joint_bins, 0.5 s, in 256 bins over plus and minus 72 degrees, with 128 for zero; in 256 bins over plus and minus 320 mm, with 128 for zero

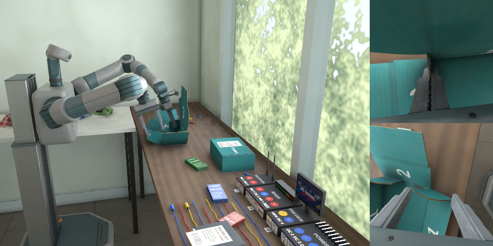R joints 115 31 -104 121 -89 79 -2, 555 -114 98, 28 -2 -96, -96 -1 -28, 80. L joints 116 23 -124 96 93 -58 71, 709 122 41, 33 0 -95, 0 -100 0, 2. Torso joints 598. Base. Camera 388 -1771 655, 19 94 -30, 98 -20 -1

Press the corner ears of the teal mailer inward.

124 122 129 99 145 132 103 159 128 128 128 128 128 128 128 0 128 128 128 128
